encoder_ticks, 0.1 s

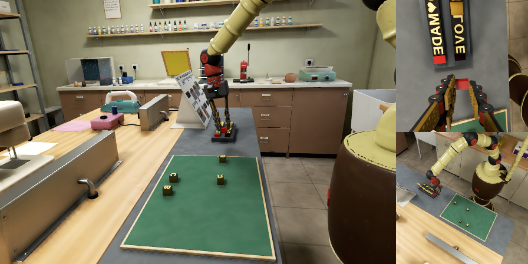R joints 15 28 28 76 -4 57 66, 612 -176 89, -18 -2 -98, -96 -20 18, 23. Torso joints 255. Base. Camera 246 771 400, 43 -84 -32, -89 -45 -4
2222,2369,2366,2915,2000,2698,2796,23,255,0,0,2048

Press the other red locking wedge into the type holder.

2250,2406,2355,2880,1972,2712,2761,18,255,0,0,2048
